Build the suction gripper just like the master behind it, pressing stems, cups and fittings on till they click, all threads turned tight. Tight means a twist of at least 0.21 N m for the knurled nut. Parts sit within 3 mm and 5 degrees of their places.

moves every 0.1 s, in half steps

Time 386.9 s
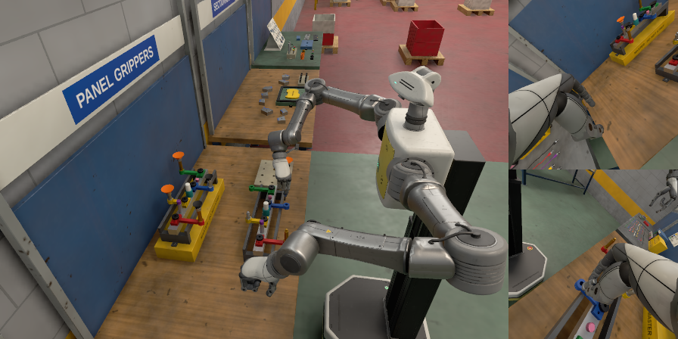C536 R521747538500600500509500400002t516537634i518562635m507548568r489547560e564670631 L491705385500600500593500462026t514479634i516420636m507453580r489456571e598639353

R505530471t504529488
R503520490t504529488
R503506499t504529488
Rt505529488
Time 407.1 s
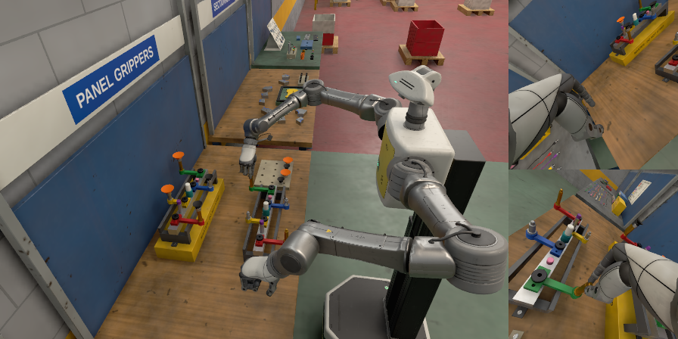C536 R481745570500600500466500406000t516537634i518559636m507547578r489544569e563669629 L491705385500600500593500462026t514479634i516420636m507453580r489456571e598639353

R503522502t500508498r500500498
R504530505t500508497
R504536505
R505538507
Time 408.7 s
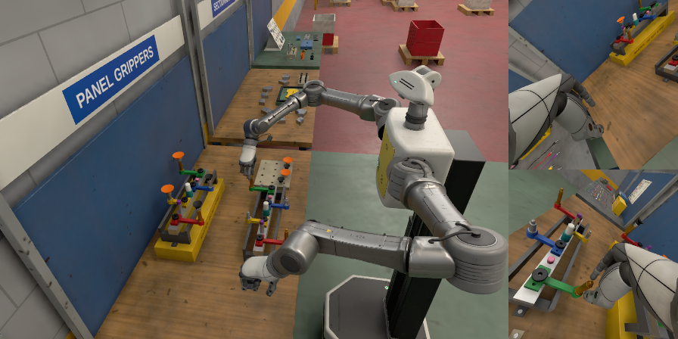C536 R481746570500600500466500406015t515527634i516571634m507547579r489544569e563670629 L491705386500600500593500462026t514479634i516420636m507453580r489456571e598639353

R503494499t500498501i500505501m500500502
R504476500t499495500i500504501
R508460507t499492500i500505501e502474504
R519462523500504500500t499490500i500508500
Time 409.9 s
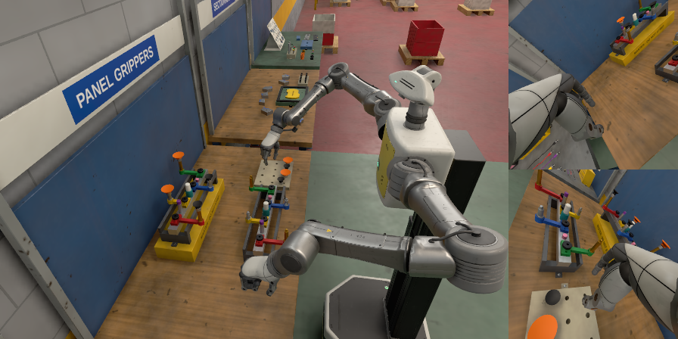C536 R508747604500600501426500433031t513518634i516584635m507547580r489544571e596658650 L491705386500600500593500462026t514479634i516420636m507453580r489456571e598639353

R574544584498546499500
R572550583500542500500
R569554581500536500500
R561554570500528500500
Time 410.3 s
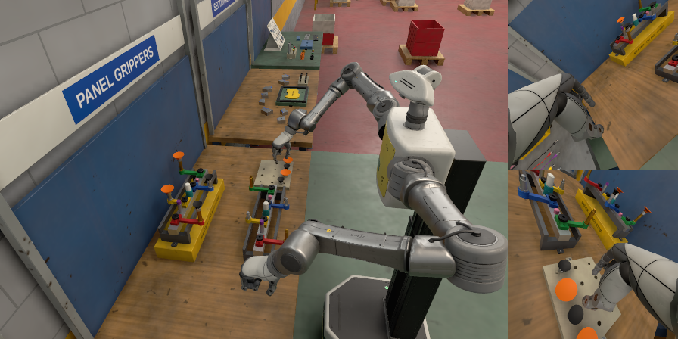C536 R523758621500600500410500456031t513518634i516584635m507547580r489544571e614660654 L491705386500600500593500462026t514479634i516420636m507453580r489456571e598639353

R550552557500518500500
R534546538502510501500
R521540524
R510524510
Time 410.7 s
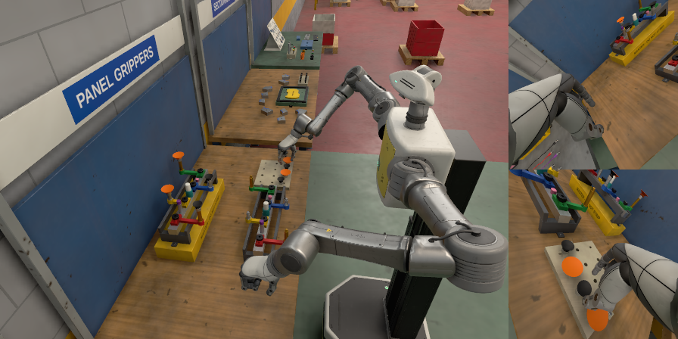C536 R529767628500600501407500462031t513518634i516584635m507547580r489544571e621665655 L491705386500600500593500462026t514479634i516420636m507453580r489456571e598639353

hold
hold
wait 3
R501498498
hold
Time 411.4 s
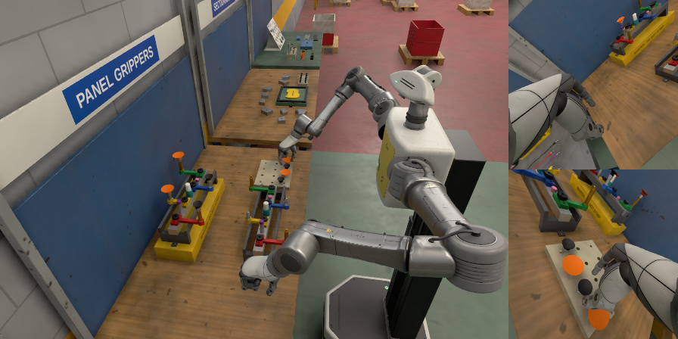C536 R529768628500600501407500462031t513518634i516584635m507547580r489544571e621665655 L491705386500600500593500462026t514479634i516420636m507453580r489456571e598639353

hold
hold
R503514499499500502500
R502530501
R502540501497500501500
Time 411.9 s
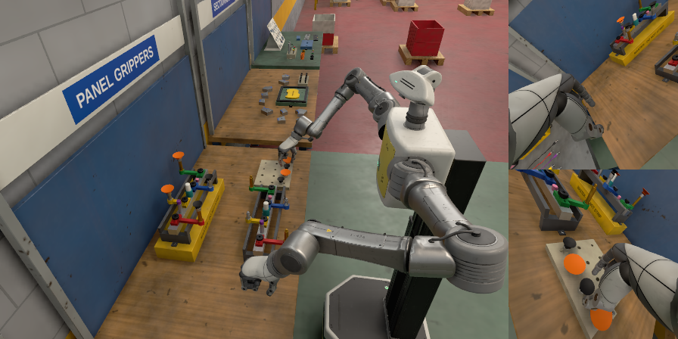C536 R529771628500600500407500462031t513518634i516584635m507547580r489544571e620668655 L491705386500600500593500462026t514479634i516420636m507453580r489456571e598639353

R501540498
R501536498
R503528499
R503514499
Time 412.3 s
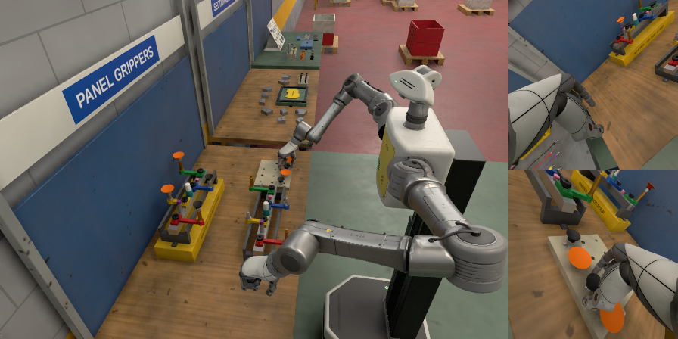C536 R529778628500600499407500462031t513518634i516584635m507547580r489544571e619674655 L491705386500600500593500462026t514479634i516420636m507453580r489456571e598639353

hold
hold
Rt500502500i500499500
Rt501505500i500496500
hold
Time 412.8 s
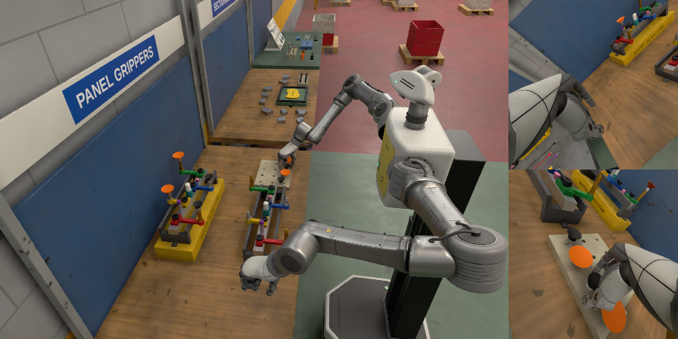C536 R529779628500600499407499462027t514521634i517581635m507547580r489544571e619675655 L491705386500600500593500462026t514479634i516420636m507453580r489456571e598639353

Rt501504500i500496500
Rt501504500i500496500
Ri500496500
Rt501504500i500496500
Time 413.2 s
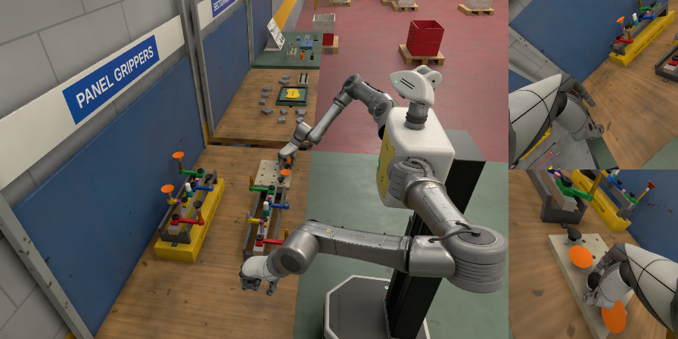C536 R529779628500600499407499462020t514525634i517577635m507547580r489544571e619675655 L491705386500600500593500462026t514479634i516420636m507453580r489456571e598639353

Rt501504500i500496500
Rt501504500i500496500
Rt501504500i500496500
Rt501504500i500496500
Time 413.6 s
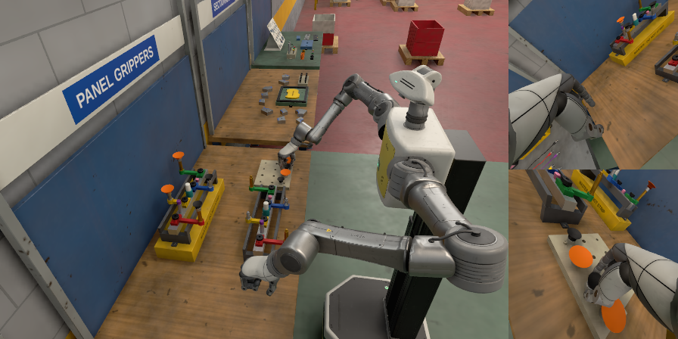C536 R529779628500600499407499462013t515530634i517572635m507547580r489544571e619675655 L491705386500600500593500462026t514479634i516420636m507453580r489456571e598639353

Rt501504500i500496500
Rt501504500i500496500
Rt501504500i500496500
Rt500499500i500496500
Rt500498500i500498500
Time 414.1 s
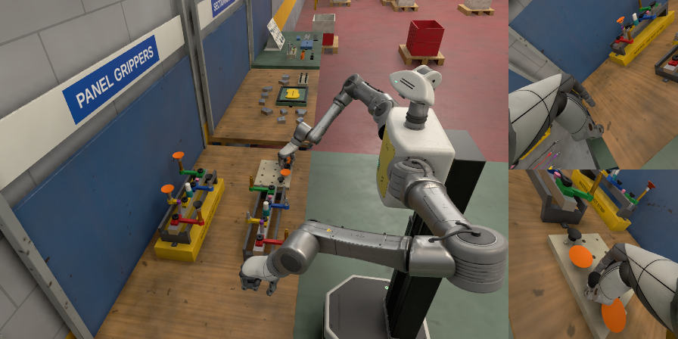C536 R529779628500600499407499462009t516532634i517568636m507547580r489544571e619675655 L491705386500600500593500462026t514479634i516420636m507453580r489456571e598639353

Rt501508498i501493498m500500499r500500499
Rt502518495i502487495m500500496r500500497
Rt503524492i503481493
Rt502522493m500500497r500500497
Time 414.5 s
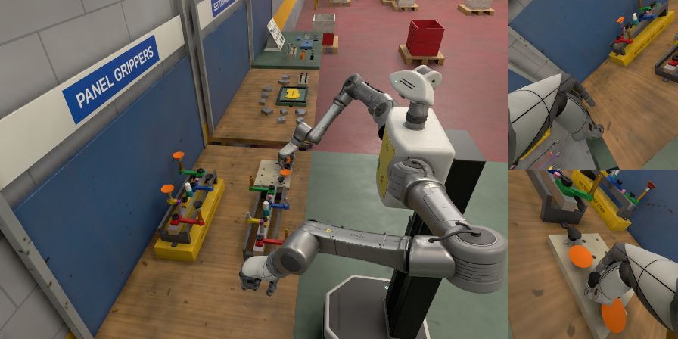C536 R529779628500600499407499462006t516534634i517566635m507547577r489544569e619675655 L491705386500600500593500462026t514479634i516420636m507453580r489456571e598639353

Rt502521493m500500497r500500497
Rt502520493m500500497r500500497
Rt501520493m500500497r500500497
R503494499t501520493m500500497r500501497
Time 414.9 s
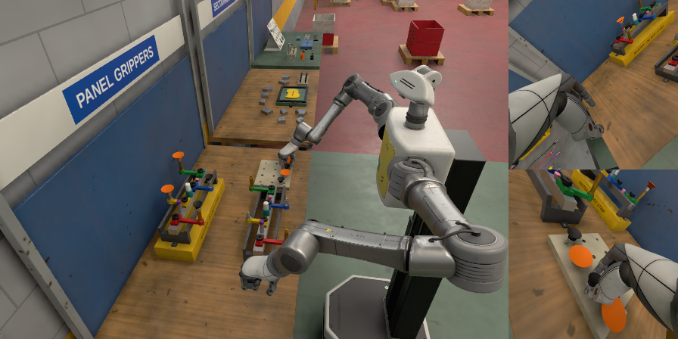C536 R529779628500600499407499462003t516536634i518564635m507548574r489544565e619675655 L491705386500600500593500462026t514479634i516420636m507453580r489456571e598639353

R501476498t501519494m500500497r500501497
R501456498t501519493m500500497r500501497
R497444489t501520493m500500497
R494446474t501520493m500501497r500501498
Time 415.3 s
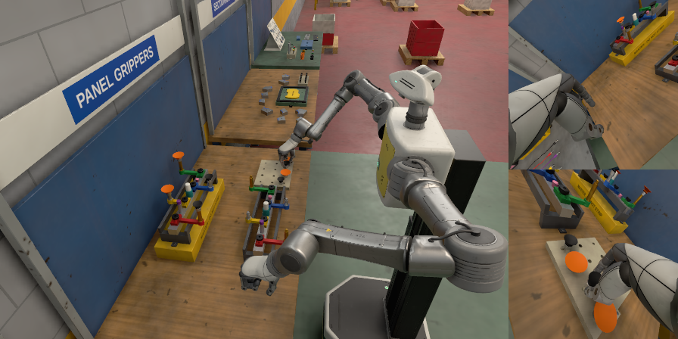C536 R528772627499600499407499462004t516536634i518565635m507548570r489545561e620669655 L491705386500600500593500462026t514479634i516420636m507453580r489456571e598639353

R482450448500496500500t501519493
R471454423500492500500t502519493r500501499
R463458400500488500500t502519493
R460458389500484500500t502520493e441506491
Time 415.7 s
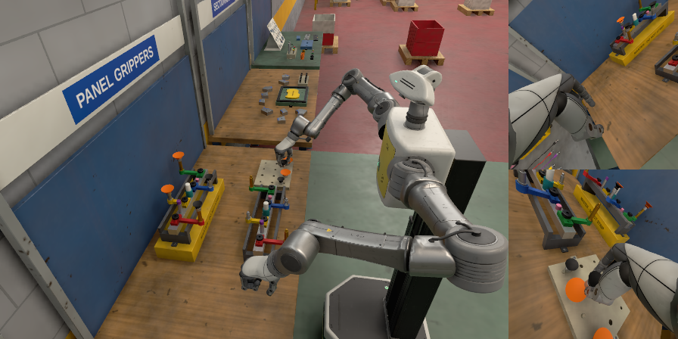C536 R523762613499600500409499458006t516535634i517566635m507549568r489546560e616669655 L491705386500600500593500462026t514479634i516420636m507453580r489456571e598639353

R462460386500478500500t502520494
R464462387500476500500t502520494
R468466384500476500500t502520494
R470466384500474500500t502520493
